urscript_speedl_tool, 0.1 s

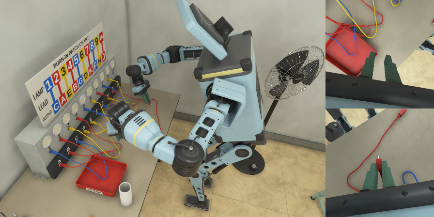R -46 927 1098, 42 87 -27, -54 0 -84, 11. L -143 810 695, -5 97 24, 96 -2 27, 22. Base. Camera 1016, 3 67 74, 100 -5 0

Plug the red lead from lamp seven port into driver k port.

speedl(in_tool([-0.056, -0.035, -0.060, -0.52, 0.00, 0.94]), a=5) # right
rq_move(255) # right
speedl(in_tool([0.000, 0.000, 0.000, 0.00, 0.00, 0.00]), a=5) # left
rq_move(205) # left
set_base([0.000, 0.000, 0.00])
